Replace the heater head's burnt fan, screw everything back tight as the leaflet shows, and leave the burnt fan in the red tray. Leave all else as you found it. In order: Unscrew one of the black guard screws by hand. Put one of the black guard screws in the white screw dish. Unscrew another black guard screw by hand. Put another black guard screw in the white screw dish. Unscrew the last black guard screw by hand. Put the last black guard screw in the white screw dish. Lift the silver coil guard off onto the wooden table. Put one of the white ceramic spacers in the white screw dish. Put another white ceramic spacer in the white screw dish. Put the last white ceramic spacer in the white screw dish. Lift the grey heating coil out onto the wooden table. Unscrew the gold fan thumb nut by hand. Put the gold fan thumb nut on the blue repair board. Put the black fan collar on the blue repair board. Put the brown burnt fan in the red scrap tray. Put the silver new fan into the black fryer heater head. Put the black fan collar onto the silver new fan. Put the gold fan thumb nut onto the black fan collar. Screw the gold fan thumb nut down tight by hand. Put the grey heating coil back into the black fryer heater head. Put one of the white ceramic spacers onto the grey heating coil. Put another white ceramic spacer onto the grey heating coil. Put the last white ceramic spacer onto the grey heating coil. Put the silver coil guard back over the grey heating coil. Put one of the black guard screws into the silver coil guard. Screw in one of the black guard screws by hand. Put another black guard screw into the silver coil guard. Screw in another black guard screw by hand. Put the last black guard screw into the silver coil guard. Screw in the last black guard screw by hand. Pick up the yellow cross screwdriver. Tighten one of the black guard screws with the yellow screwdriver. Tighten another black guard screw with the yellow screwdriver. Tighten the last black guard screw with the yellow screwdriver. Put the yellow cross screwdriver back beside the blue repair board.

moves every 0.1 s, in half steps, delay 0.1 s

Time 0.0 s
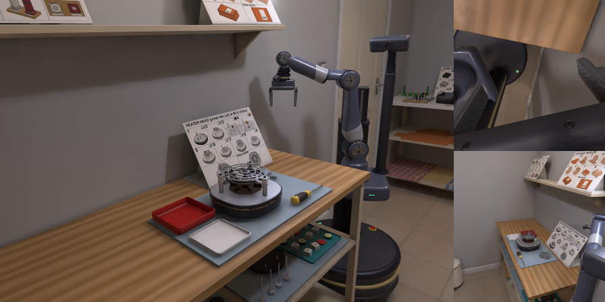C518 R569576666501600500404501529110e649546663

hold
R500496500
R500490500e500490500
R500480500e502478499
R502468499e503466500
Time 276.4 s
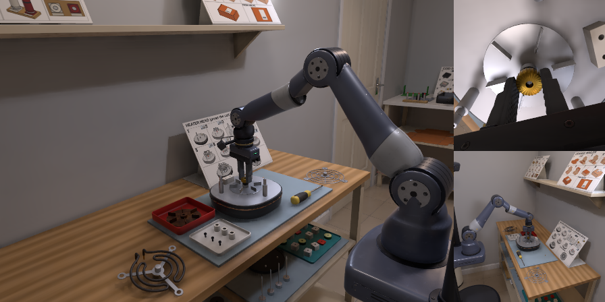C518 R512615521500600500447500585028e566514470

R504498499501618502500
R503498498500618500500
R503498498500618500500
R503498498498620501500
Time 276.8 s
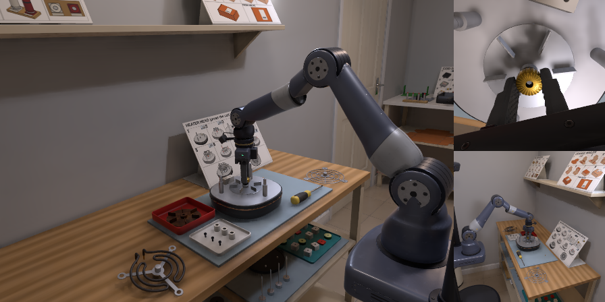C518 R512615521500600500533500594028e566514470

R503498498500620503500
R503498498500618500500
R503498498498616501500
R503498498498618501500
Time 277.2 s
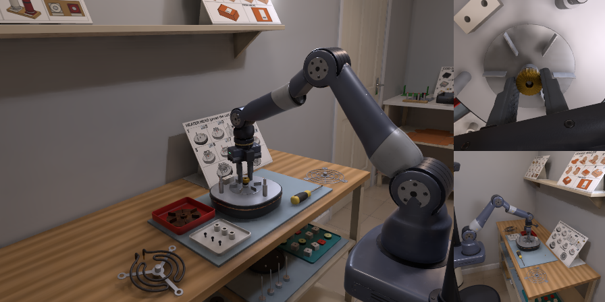C518 R512615521500600500595499532028e566514470

R503498498498618501500
R503498498500616503500
R503498498500618503500
R502498499500618503500
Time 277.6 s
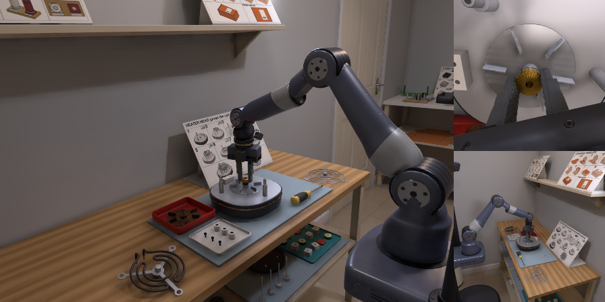C518 R512615521501600500584500446028e566514470

R502498499500618503500
R502498499500620503500
R502498499500618503500
R502498499498616501500
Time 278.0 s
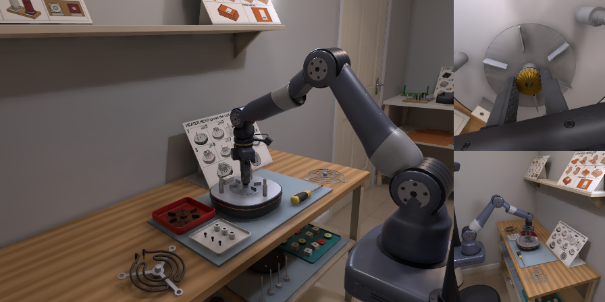C518 R512615521500600500510500401028e565514471

R502498499500610500500
R502498499500568500500
R502498499500524500500
hold
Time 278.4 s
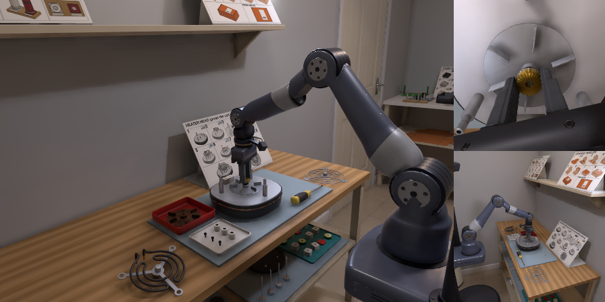C518 R512615521500600500449500414028e565514471

hold
R502498499500498500511
hold
hold
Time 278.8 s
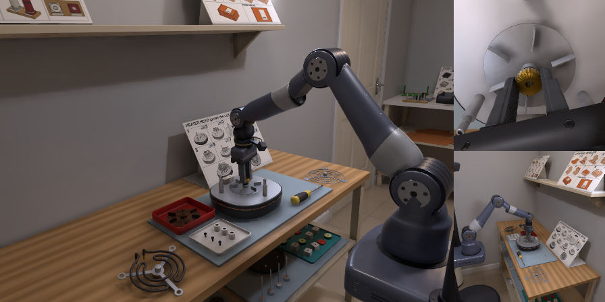C518 R512615521501600500449500414033e565514471

hold
R504498499500492500500
R504498499500452500500
R502498499500406500500
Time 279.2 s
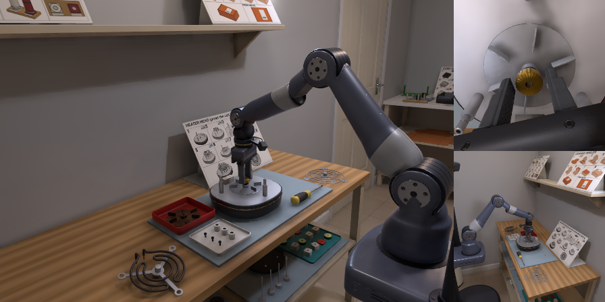C518 R512615521501600500456500410039e565514471

R502498499500386500500
R502498499500382500500
R503498500500382500500
R503498500500382500500
